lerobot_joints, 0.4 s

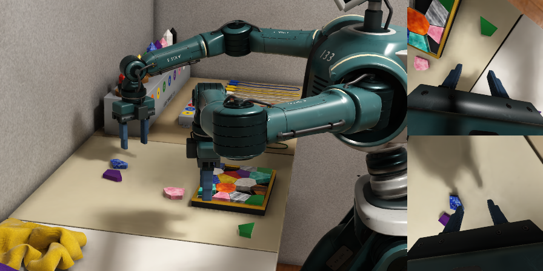R joints 89 21 -107 52 -79 76 -109, 607 -191 59, -1 0 -100, -66 -75 0, 55. L joints 92 48 -99 125 -93 83 89, 360 160 105, 0 0 -100, -21 98 0, 58. Torso joints 391. Base. Camera 201 1441 715, 12 -93 -35, -99 -14 3
{"right_j1.pos": 89.5, "right_j2.pos": 20.8, "right_j3.pos": -107.4, "right_j4.pos": 52.2, "right_j5.pos": -78.8, "right_j6.pos": 76.2, "right_j7.pos": -109.1, "right_grip.pos": 50, "left_j1.pos": 92.0, "left_j2.pos": 47.8, "left_j3.pos": -99.1, "left_j4.pos": 124.8, "left_j5.pos": -93.4, "left_j6.pos": 82.9, "left_j7.pos": 89.2, "left_grip.pos": 53, "t1.pos": 390.8, "forward.pos": 0.0, "left.pos": 0.0, "turn_left.pos": 0.0}

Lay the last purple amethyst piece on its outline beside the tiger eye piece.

{"right_j1.pos": 89.5, "right_j2.pos": 20.9, "right_j3.pos": -107.4, "right_j4.pos": 52.3, "right_j5.pos": -78.9, "right_j6.pos": 76.2, "right_j7.pos": -109.0, "right_grip.pos": 50, "left_j1.pos": 92.0, "left_j2.pos": 47.9, "left_j3.pos": -99.1, "left_j4.pos": 124.8, "left_j5.pos": -93.4, "left_j6.pos": 82.9, "left_j7.pos": 89.2, "left_grip.pos": 53, "t1.pos": 390.8, "forward.pos": -5.4, "left.pos": -57.9, "turn_left.pos": 11.5}
